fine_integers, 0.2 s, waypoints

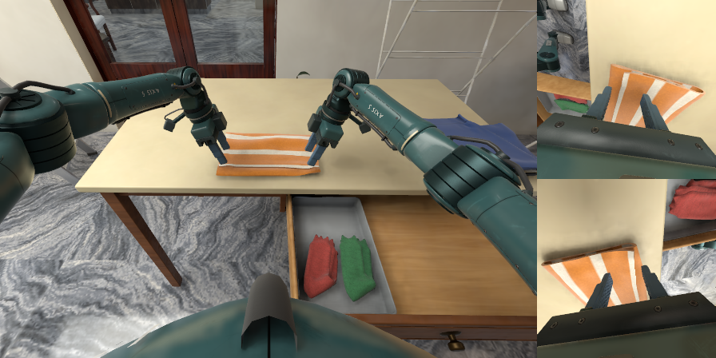R 624 -118 208, 0 30 -95, -100 0 0, 51. L 628 126 211, 1 -30 -96, 100 0 1, 51. Base. Head 0 46. Camera 110 0 637, 70 0 -72, 0 -100 0
62449,-11810,20761,-20585,20618,3188,5128,62845,12636,21052,20573,20550,-3022,5134,0,0,0,13,7996

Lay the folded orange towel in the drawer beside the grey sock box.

62362,-11911,20752,-20585,20623,3192,5128,62843,12638,21057,20569,20555,-3024,5134,-11,-28,-1,31,7988
